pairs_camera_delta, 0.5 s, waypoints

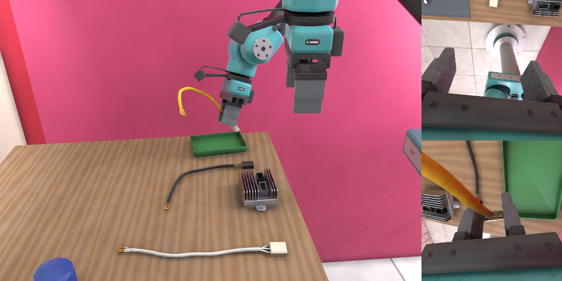R 44 -55 1047, -26 96 14, -21 -19 96, 29. L 140 -75 602, 3 88 47, 7 -47 88, 94. Camera 548, -3 -88 -47

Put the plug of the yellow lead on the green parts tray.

R: position x=-11 y=+16 z=+58 rotation rx=+15.9 ry=+5.4 rz=-9.8 grip=-29 | L: position x=+0 y=+0 z=+0
